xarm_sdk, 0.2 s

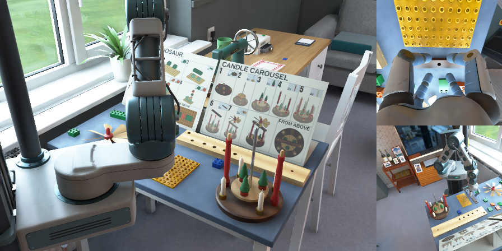R 307 259 39, 0 0 -100, -98 18 0, 55, tips 0 -37 157, 37 0 157, 0 37 157, -37 0 158. Base. Camera 13 -764 757, 33 80 -50, 92 -38 0
arm.set_servo_cartesian([307.1, 258.5, 38.5, -180.0, 0.0, -100.6])
arm.set_gripper_position(293)
arm.move_thumb(0.0, -37.1, 157.2)
arm.move_index(37.1, 0.0, 157.3)
arm.move_middle(0.0, 37.2, 157.4)
arm.move_ring(-37.4, 0.0, 157.6)
base.move(0.0, 0.0, 0.0)

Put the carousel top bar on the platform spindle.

arm.set_servo_cartesian([307.1, 258.6, 32.4, -180.0, 0.0, -100.6])
arm.set_gripper_position(295)
arm.move_thumb(0.0, -37.2, 157.1)
arm.move_index(38.0, 0.0, 157.1)
arm.move_middle(0.0, 37.9, 157.3)
arm.move_ring(-37.0, 0.0, 157.5)
base.move(0.2, 0.0, 0.0)
